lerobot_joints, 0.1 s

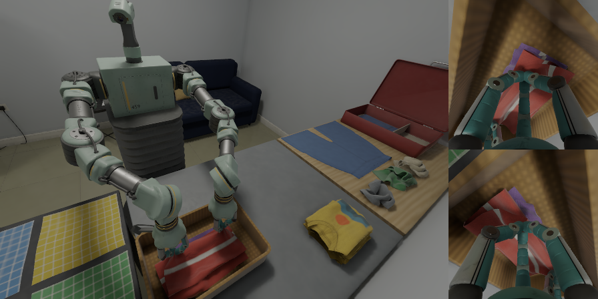R joints 85 7 -101 43 -114 90 70, 664 -97 862, 6 0 -100, -50 87 -3, 0, tips 0 -6 145, 3 3 147, -11 5 146. L joints 81 5 -89 40 -127 97 66, 665 84 862, 5 0 -100, 50 87 3, 0, tips 0 8 146, 5 -1 147, -9 -3 147. Torso joints 366. Base. Camera 955 -147 1492, -64 46 -61, 53 84 8
{"right_j1.pos": 85.2, "right_j2.pos": 7.0, "right_j3.pos": -100.8, "right_j4.pos": 42.8, "right_j5.pos": -113.9, "right_j6.pos": 90.4, "right_j7.pos": 69.6, "right_grip.pos": 0, "right_thumb_x.pos": 0.0, "right_thumb_y.pos": -6.0, "right_thumb_z.pos": 145.0, "right_index_x.pos": 3.4, "right_index_y.pos": 2.7, "right_index_z.pos": 146.6, "right_middle_x.pos": -10.6, "right_middle_y.pos": 4.9, "right_middle_z.pos": 146.3, "left_j1.pos": 81.4, "left_j2.pos": 4.9, "left_j3.pos": -88.8, "left_j4.pos": 39.7, "left_j5.pos": -127.2, "left_j6.pos": 96.9, "left_j7.pos": 65.8, "left_grip.pos": 0, "left_thumb_x.pos": 0.0, "left_thumb_y.pos": 8.0, "left_thumb_z.pos": 146.0, "left_index_x.pos": 4.8, "left_index_y.pos": -1.2, "left_index_z.pos": 146.8, "left_middle_x.pos": -9.0, "left_middle_y.pos": -2.6, "left_middle_z.pos": 146.7, "t1.pos": 365.6, "forward.pos": 0.0, "left.pos": 0.0, "turn_left.pos": 0.0}

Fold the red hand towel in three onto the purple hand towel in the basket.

{"right_j1.pos": 85.0, "right_j2.pos": 6.8, "right_j3.pos": -100.9, "right_j4.pos": 42.3, "right_j5.pos": -113.7, "right_j6.pos": 90.5, "right_j7.pos": 69.2, "right_grip.pos": 28, "right_thumb_x.pos": 0.0, "right_thumb_y.pos": 20.5, "right_thumb_z.pos": 124.9, "right_index_x.pos": -30.5, "right_index_y.pos": -17.9, "right_index_z.pos": 111.0, "right_middle_x.pos": 24.8, "right_middle_y.pos": -14.7, "right_middle_z.pos": 113.5, "left_j1.pos": 81.2, "left_j2.pos": 4.5, "left_j3.pos": -88.9, "left_j4.pos": 38.9, "left_j5.pos": -127.1, "left_j6.pos": 97.0, "left_j7.pos": 65.4, "left_grip.pos": 30, "left_thumb_x.pos": 0.0, "left_thumb_y.pos": -20.3, "left_thumb_z.pos": 125.8, "left_index_x.pos": -31.6, "left_index_y.pos": 18.1, "left_index_z.pos": 111.1, "left_middle_x.pos": 28.3, "left_middle_y.pos": 16.1, "left_middle_z.pos": 112.2, "t1.pos": 365.6, "forward.pos": 0.0, "left.pos": -0.1, "turn_left.pos": 0.0}
